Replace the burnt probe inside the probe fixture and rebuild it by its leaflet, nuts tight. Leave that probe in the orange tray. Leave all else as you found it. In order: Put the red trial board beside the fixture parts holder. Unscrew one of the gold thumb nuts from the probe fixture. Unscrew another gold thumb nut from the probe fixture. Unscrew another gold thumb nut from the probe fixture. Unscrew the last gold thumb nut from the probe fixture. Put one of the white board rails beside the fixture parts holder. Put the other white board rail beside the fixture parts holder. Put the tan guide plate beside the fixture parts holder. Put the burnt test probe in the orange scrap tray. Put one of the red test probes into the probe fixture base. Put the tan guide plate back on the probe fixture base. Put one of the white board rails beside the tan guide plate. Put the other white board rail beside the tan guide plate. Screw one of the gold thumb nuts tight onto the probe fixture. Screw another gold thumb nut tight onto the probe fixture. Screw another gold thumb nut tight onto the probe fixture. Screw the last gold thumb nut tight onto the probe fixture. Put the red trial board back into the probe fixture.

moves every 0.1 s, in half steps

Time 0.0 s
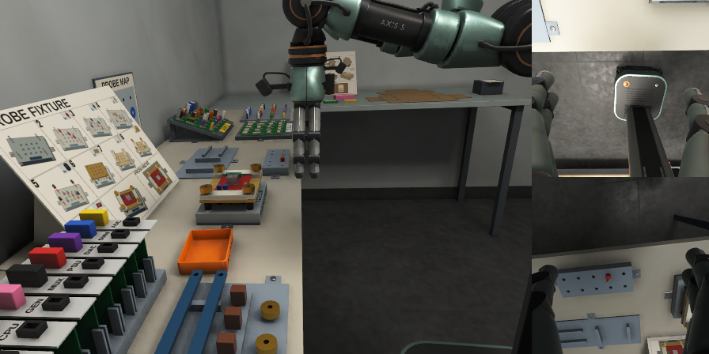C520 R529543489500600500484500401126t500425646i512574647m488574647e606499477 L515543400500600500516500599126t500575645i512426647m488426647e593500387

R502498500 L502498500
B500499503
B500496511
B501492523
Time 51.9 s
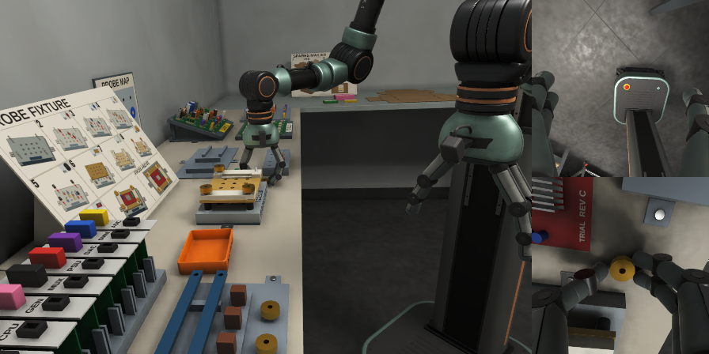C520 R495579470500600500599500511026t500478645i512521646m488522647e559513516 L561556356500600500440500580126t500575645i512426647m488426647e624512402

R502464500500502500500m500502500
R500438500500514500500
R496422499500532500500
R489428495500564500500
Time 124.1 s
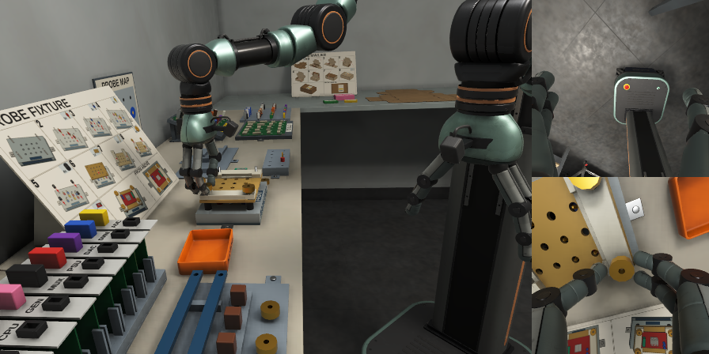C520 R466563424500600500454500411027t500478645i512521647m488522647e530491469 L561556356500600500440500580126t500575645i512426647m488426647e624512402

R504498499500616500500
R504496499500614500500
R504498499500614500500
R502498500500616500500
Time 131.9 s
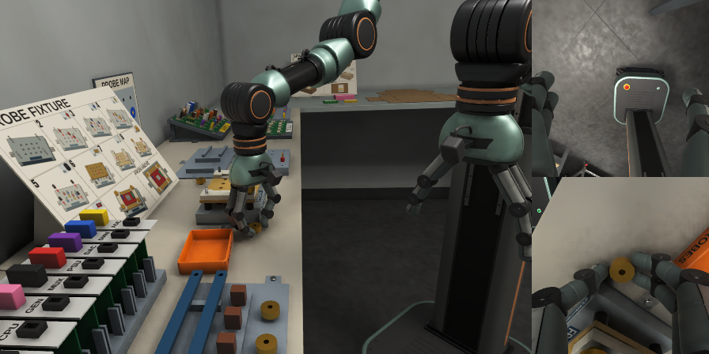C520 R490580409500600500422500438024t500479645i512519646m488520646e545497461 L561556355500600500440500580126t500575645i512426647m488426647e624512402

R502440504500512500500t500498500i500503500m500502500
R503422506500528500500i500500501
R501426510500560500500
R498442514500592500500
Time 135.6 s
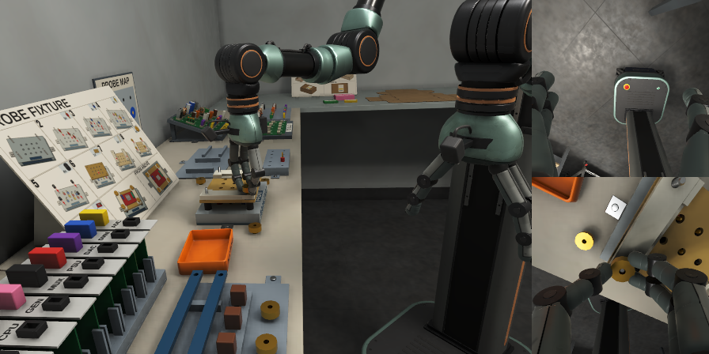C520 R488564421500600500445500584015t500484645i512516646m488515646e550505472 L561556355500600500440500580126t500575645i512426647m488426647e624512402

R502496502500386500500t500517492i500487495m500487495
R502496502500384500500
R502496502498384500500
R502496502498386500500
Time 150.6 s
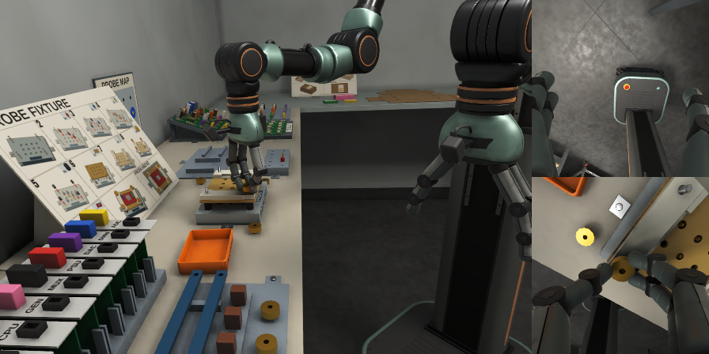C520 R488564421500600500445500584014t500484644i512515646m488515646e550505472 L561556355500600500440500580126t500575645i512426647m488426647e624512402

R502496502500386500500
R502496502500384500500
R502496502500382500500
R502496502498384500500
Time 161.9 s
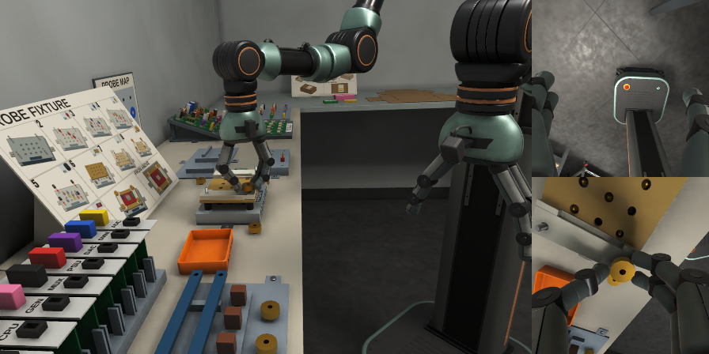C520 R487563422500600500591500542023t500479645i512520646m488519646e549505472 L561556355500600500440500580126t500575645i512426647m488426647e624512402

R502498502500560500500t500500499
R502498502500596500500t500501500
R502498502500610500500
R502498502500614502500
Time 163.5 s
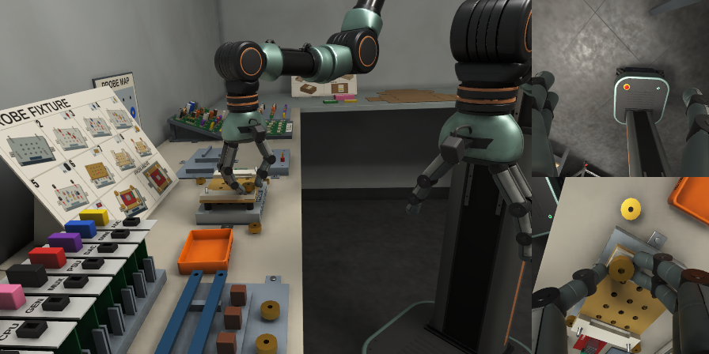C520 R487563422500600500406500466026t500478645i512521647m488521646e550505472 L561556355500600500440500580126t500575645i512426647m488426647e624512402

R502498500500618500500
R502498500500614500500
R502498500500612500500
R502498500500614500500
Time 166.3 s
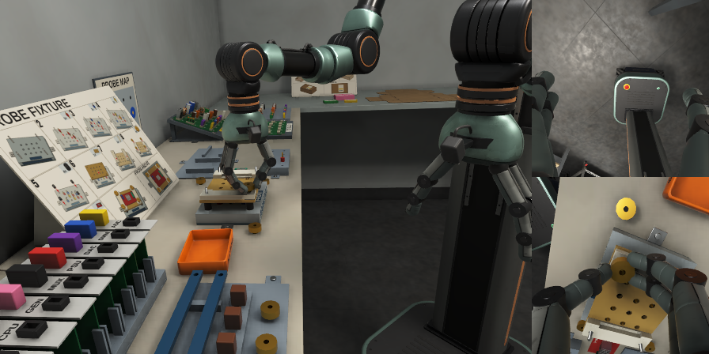C520 R488564422500600500410500457014t500484644i512515646m488515646e550505472 L561556355500600500440500580126t500575645i512426647m488426647e624512402

R500496502500384500500
R500496502498386500500
R500496502498384500500
R500496502500384500500
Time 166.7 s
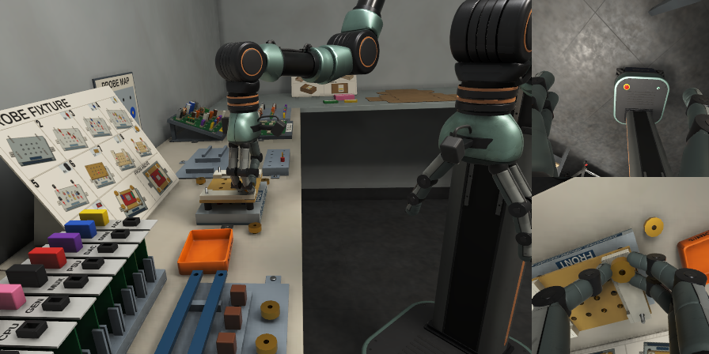C520 R487564422500600499472499404014t500484644i512515646m488515646e550506473 L561556356500600500440500580126t500575645i512426647m488426647e624512402

R500496500500384500500
R500498500500384500500
R500498500500382500500
R500498500500384502500
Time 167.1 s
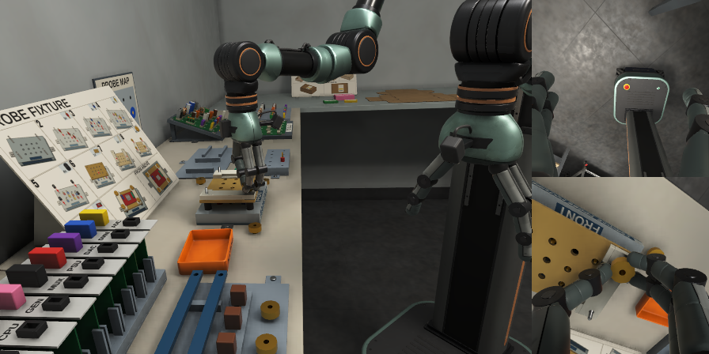C520 R487563422500600500555499416014t500484644i512515646m488515646e549505472 L561556356500600500440500580126t500575645i512426647m488426647e624512402

R502498500500384502500
R502496500500386500500
R502496500500386500500
R502496500500386500500
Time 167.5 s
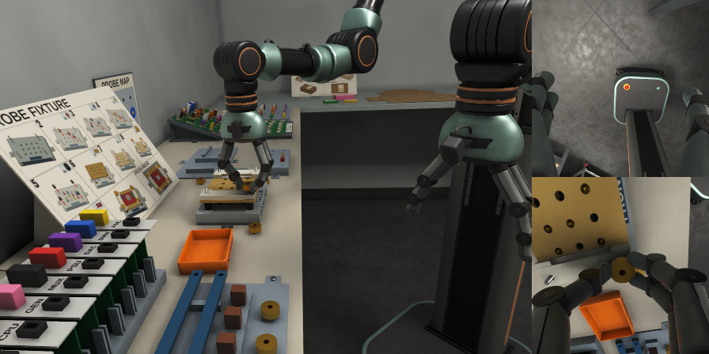C520 R487563422500600500599500484014t500484644i512515646m488515646e549505472 L561556355500600500440500580126t500575645i512426647m488426647e624512402

R502494500500382500500
R502492500500392500500
R502494500500432500500
hold
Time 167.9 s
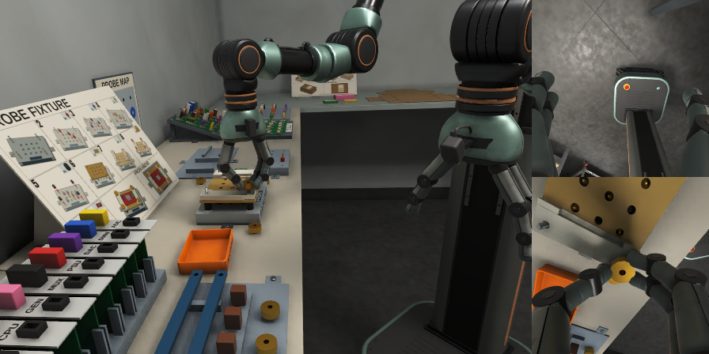C520 R487563422500600500589500545014t500484644i512515646m488515646e549505472 L561556355500600500440500580126t500575645i512426647m488426647e624512402

hold
hold
R502484502
R504472503500506500500
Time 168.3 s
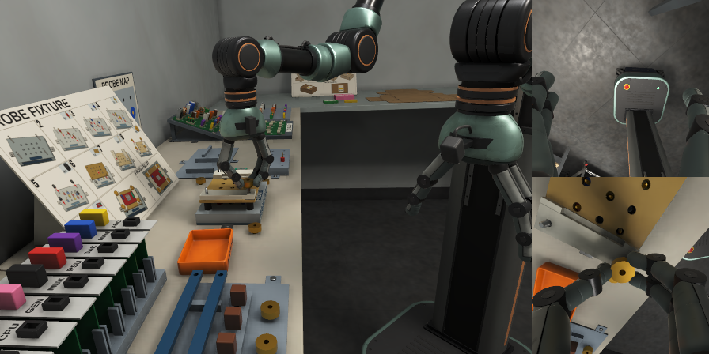C520 R487561422500600500589500545014t500484644i512515646m488515646e549505472 L561556355500600500440500580126t500575645i512426647m488426647e624512402

R511474511500538500500
R520486518500574500500
R525498521500594500500
R527506523500600500500
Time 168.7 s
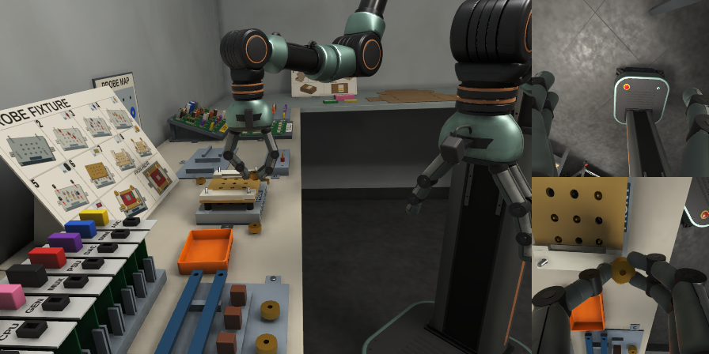C520 R491559425500600500600500492014t500484644i512515646m488515646e552507474 L561556356500600500440500580126t500575645i512426647m488426647e624512402

R527510523500602500500
R527512523500604500500
R525514523500606500500
R525514523500604500500
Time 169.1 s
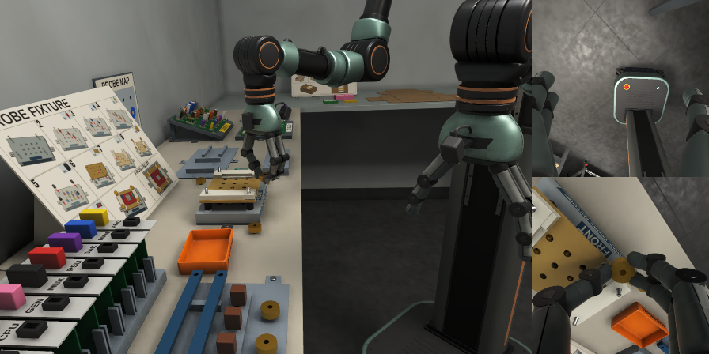C520 R496562430500600500567500426014t500484644i512515646m488515646e558511478 L561556356500600500440500580126t500575645i512426647m488426647e624512402

R527516523500604500500
R527520523500604500500m500484493
R525526523500604498500
R525536523500600498500
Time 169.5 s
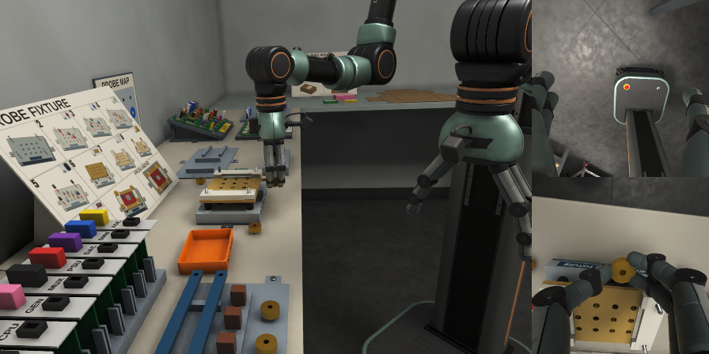C520 R501566434500600500506500400014t500484644i512515646m488515646e564513483 L561556356500600500440500580126t500575645i512426647m488426647e624512402

R523548519500582500500
R516554514502560500500
R509542507500534500500
R504528503
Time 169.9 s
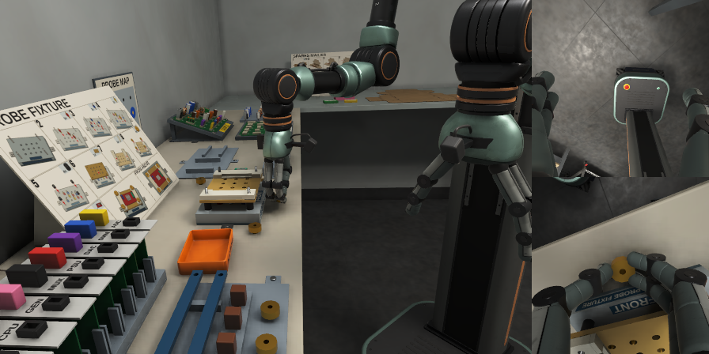C520 R504577437500600500461500408014t500484644i512515646m488515646e567515486 L561556355500600500440500580126t500575645i512426647m488426647e624512402

R502520502
R502516502
R502510502
R502504502
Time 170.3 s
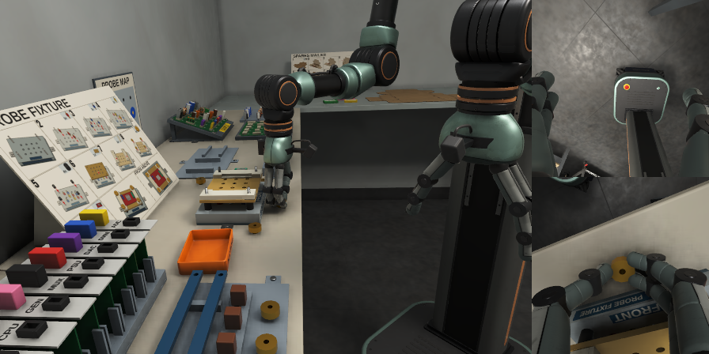C520 R504580437500600499461499408013t500484644i512514646m488515645e567515486 L561556356500600500440500580126t500575645i512426647m488426647e624512402

hold
hold
R502506502
R502508502
hold
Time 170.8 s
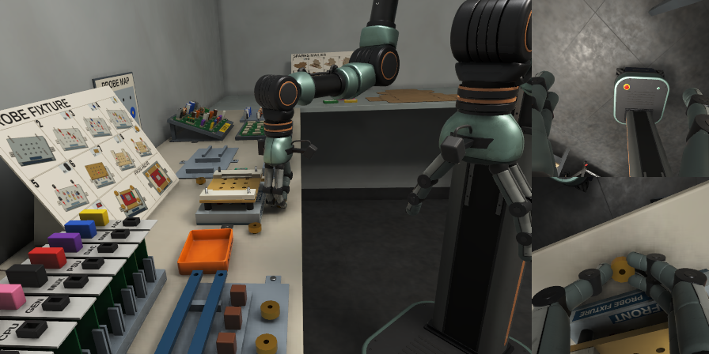C520 R504580437500600499461499408013t500484644i512514645m488515645e567515486 L561556356500600500440500580126t500575645i512426647m488426647e624512402

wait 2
R502508502t500511496i500492498m500492498
Rt500501500i500499500m500499500
Rt500499500i500501500m500502500
R502508502t500498500i500503500m500503500
Rt500497500i500504500m500504500
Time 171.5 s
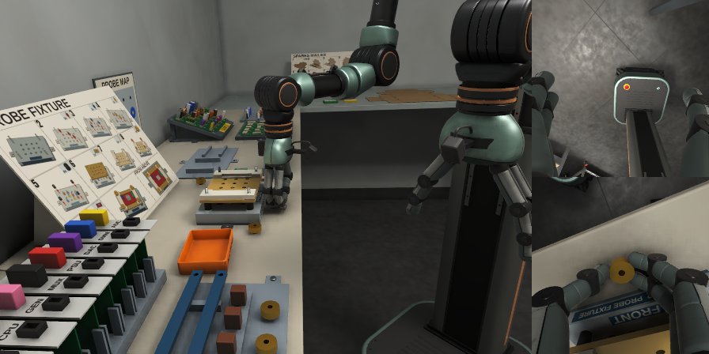C520 R504580437500600499461499408017t500482645i512516646m488516645e566515486 L561556355500600500440500580126t500575645i512426647m488426647e624512402

R502502502t500491500i500510500m500508500
R502488502t500480501i500521501m500519501
R502470502t500467500i500533500m500531500
R500440502t500469500i500531500m500530500
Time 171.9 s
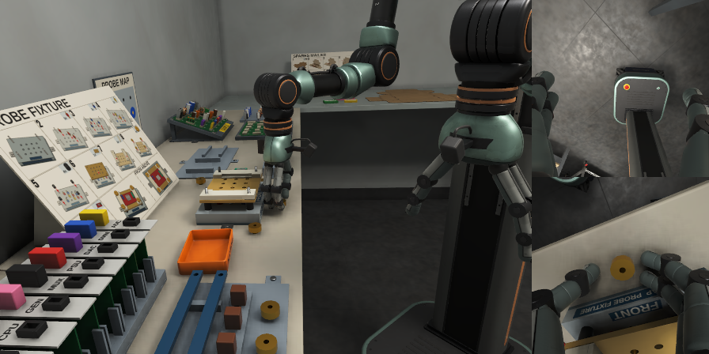C520 R504578437500600500461500408051t500465645i512534647m488533646e567515486 L561556355500600500440500580126t500575645i512426647m488426647e624512402

R502418502t500472500i500528500m500528500
R502402502t500477501i500525500m500526500
R498396498500506500500t500486501
R476406489500532500500t500490500
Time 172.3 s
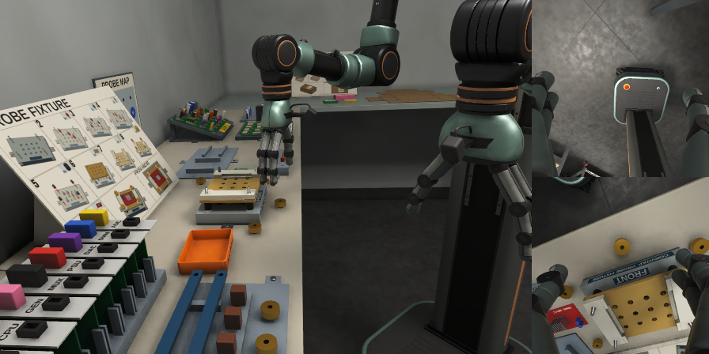C520 R504558437500600499459499409115t500433646i512566647m488566647e566514484 L561556356500600500440500580126t500575645i512426647m488426647e624512402

R455430478502562500500
R436468470502586498500
R425504465500600498500
R421526466500606500500
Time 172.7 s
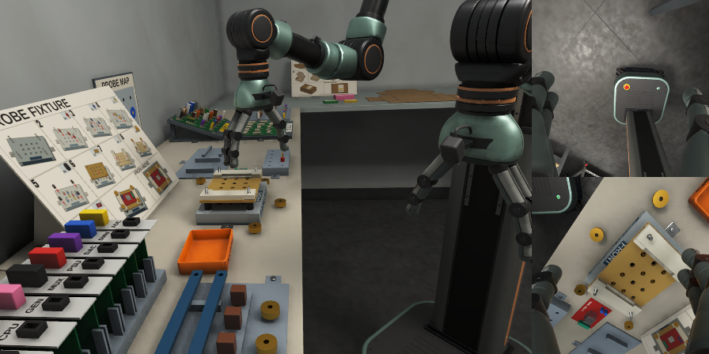C520 R491551431501600500416501445123t500429646i512569647m488569646e553509478 L561556355500600500440500580126t500575645i512426647m488426647e624512402

R423534465500606502500
R440544473500584502500
R457552481498560502500
R481546490498532502500
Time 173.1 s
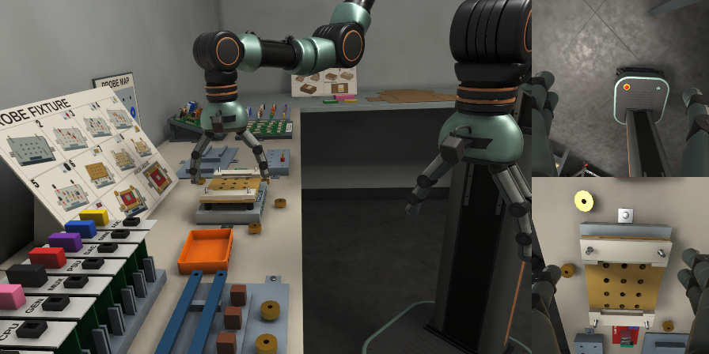C520 R478559425501600501400501501123t500429645i512569647m488569646e541501472 L561556355500600500440500580126t500575645i512426647m488426647e624512402

R496534499
R504528501
R504524501
R502514500
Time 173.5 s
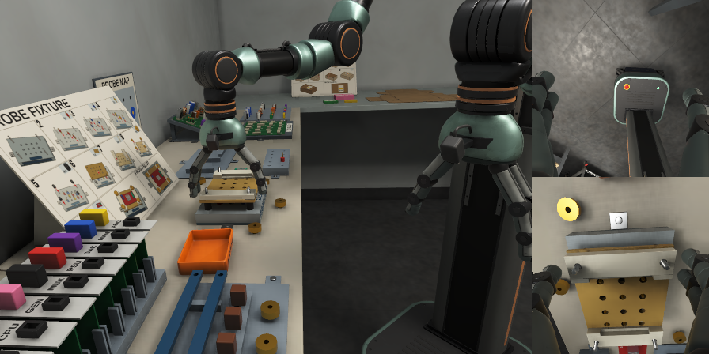C520 R477567424500600500401500510123t500429645i512569647m488569646e540500472 L561556356500600500440500580126t500575645i512426647m488426647e624512402

hold
hold
hold
Rt500505500i500496500m500495500
Rt500506500i500495500
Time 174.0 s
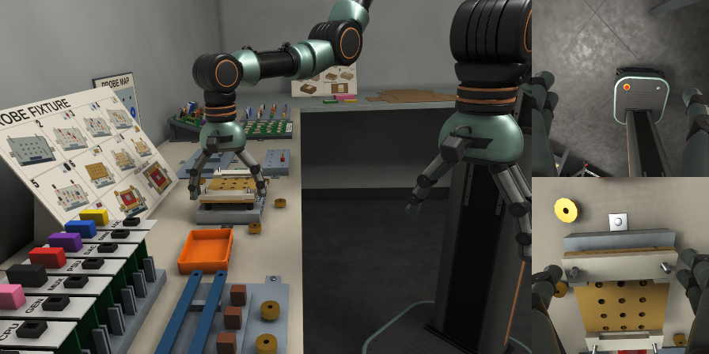C520 R476568424500600500400500510122t500430646i512569647m488568647e540500472 L561556356500600500440500580126t500575645i512426647m488426647e624512402

Ri500495500m500495500
Rt500503500i500495500m500495500
Rt500502500i500495500m500495500
Rt500502500i500495500m500495500
Rt500499500i500499500m500499500
Rt500506502i500496501m500495501
Rt500513503i500491502m500490502
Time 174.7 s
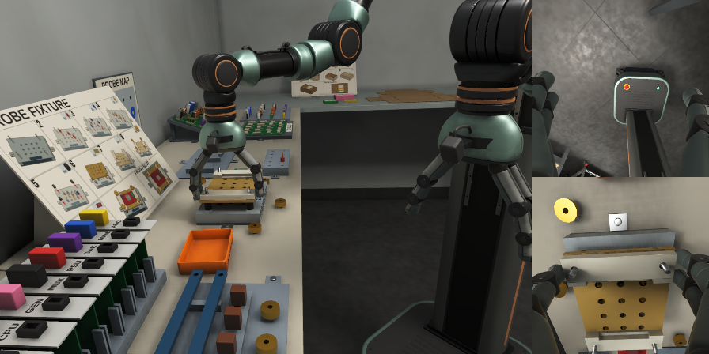C520 R476568424500600500400500510109t500435646i512561647m488561646e540500472 L561556355500600500440500580126t500575645i512426647m488426647e624512402

Rt500519503i500486502m500486502
Rm500486502
Rt500518501i500485501m500484501
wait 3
R504486501
R504472501
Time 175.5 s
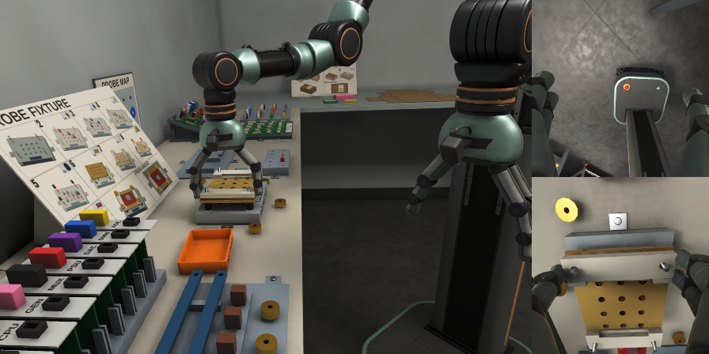C520 R476566424500600500400500510107t500436646i512560647m488560646e540500472 L561556355500600500440500580126t500575645i512426647m488426647e624512402

R504468501
R504468501
R502468502
R503468506
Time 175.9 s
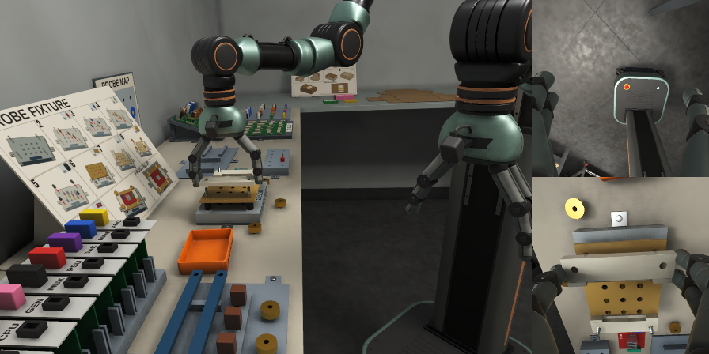C520 R477560424500600500400500510107t500436646i512560647m488560646e541500472 L561556356500600500440500580126t500575645i512426647m488426647e624512402

R495462527
R491462556
R487478584
R485498603
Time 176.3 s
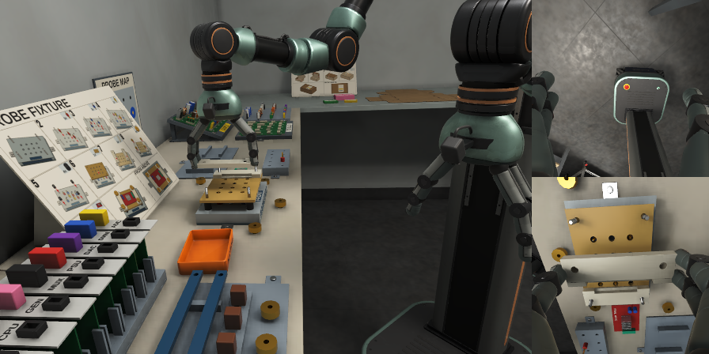C520 R474555437500600500400500510107t500436646i512560647m488560646e540503480 L561556355500600500440500580126t500575645i512426647m488426647e624512402

R482510611
R482512609
R483512605
R483512605
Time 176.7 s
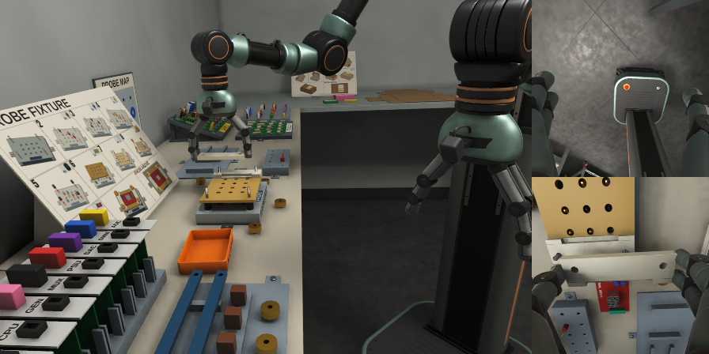C520 R470558461500600500400500510107t500436646i512560647m488560646e538505500 L561556356500600500440500580126t500575645i512426647m488426647e624512402

R483512607
R483512607
R484512609
R483512607
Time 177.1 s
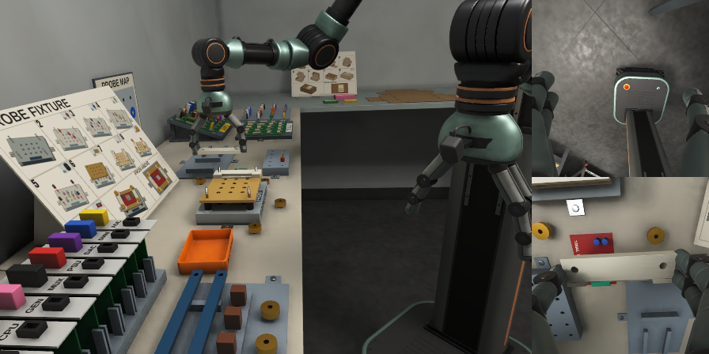C520 R466560481500600500400500510107t500436646i512560647m488560646e536502519 L561556356500600500440500580126t500575645i512426647m488426647e624512402

R483512607
R484512609
R483510607
R483510607
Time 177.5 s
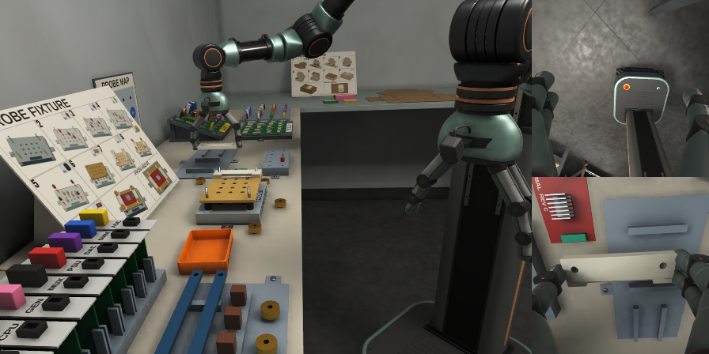C520 R462564504500600500400500510107t500436646i512560647m488560646e535495535 L561556356500600500440500580126t500575645i512426647m488426647e624512402

R485512605
R485512607
R485514605
R485518603
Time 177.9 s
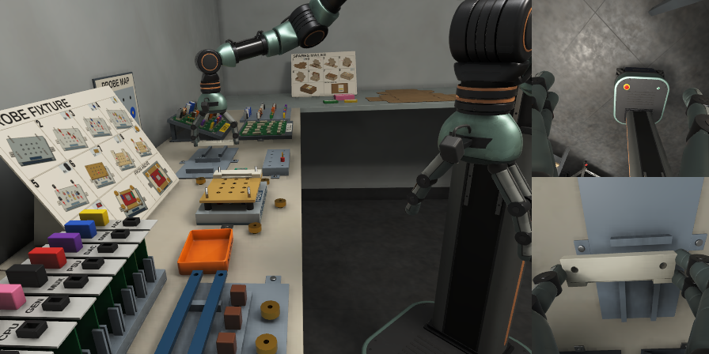C520 R458568530500600500400500510107t500436646i512560647m488560646e534487543 L561556356500600500440500580126t500575645i512426647m488426647e624512402

R488532582
R491542558
R498536529
R503520506
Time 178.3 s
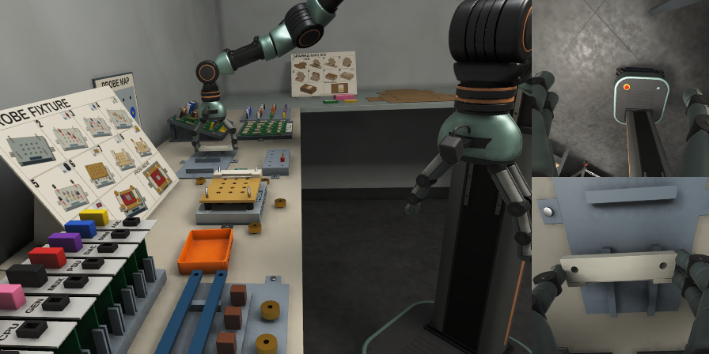C520 R456575540500600499400500510107t500436646i512560647m488560646e530487540 L561556356500600500440500580126t500575645i512426647m488426647e624512402

R504514499
R504512499
R504506498
hold
